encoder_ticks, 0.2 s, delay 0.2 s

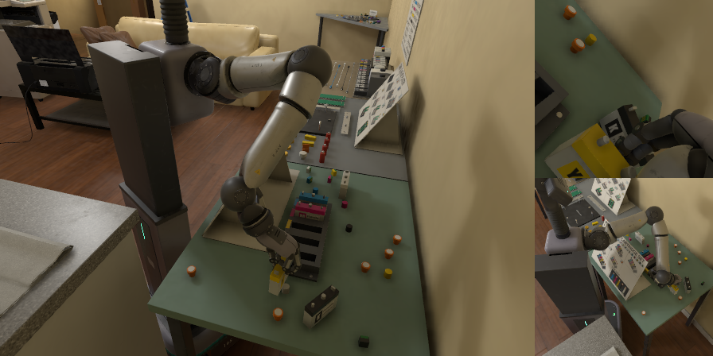R joints 150 66 -109 113 -61 69 45, -61 -537 909, 0 0 -100, 41 -91 0, 17, tips 13 24 104, 19 54 105, 6 53 106, -8 35 48. Torso joints 828. Base. Camera -425 -857 1465, 58 60 -56, 73 -69 2
3757,2798,809,3336,1349,2831,2562,17,13,24,104,19,54,105,6,53,106,-8,35,48,828,0,0,2048

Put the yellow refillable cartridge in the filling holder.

3722,2583,1059,3426,1685,2404,2701,2,15,43,99,19,46,102,5,42,101,-9,36,47,828,0,0,2048
